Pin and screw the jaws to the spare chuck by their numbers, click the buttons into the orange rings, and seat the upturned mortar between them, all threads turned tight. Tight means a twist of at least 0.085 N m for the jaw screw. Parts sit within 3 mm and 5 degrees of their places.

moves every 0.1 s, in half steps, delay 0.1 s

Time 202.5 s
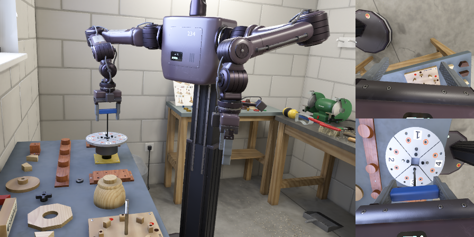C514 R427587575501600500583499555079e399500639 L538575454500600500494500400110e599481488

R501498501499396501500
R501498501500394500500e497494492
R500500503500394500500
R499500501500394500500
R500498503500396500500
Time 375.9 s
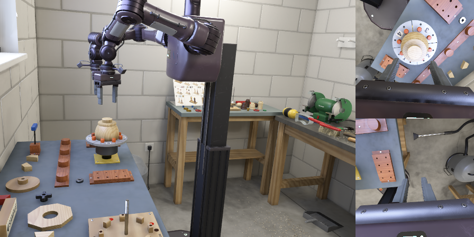C514 R392576664500600500470500595028e445489713 L426570580500600500436500423066e460473520

hold
hold
hold
hold
hold
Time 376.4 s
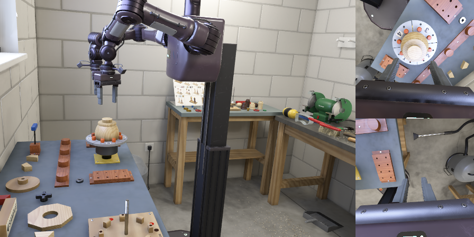C514 R392576664500600500470500595028e445489713 L426570580500600500436500423066e460473520

done
